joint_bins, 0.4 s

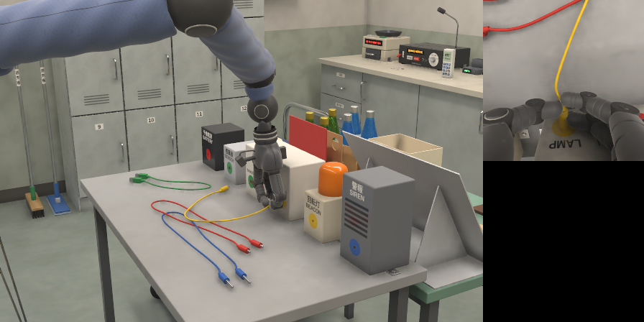R joints 106 42 -125 99 -61 3 65, 806 -314 40, 10 -1 -100, 15 99 1, 0, tips 0 -13 159, 15 5 160, -15 15 160. Torso joints 674. Camera 87 -1568 620, 43 85 -30, 89 -46 -2

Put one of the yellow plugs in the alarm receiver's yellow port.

128 129 128 129 128 127 127 0 128 128 128 128 128 128 128 127 128 128
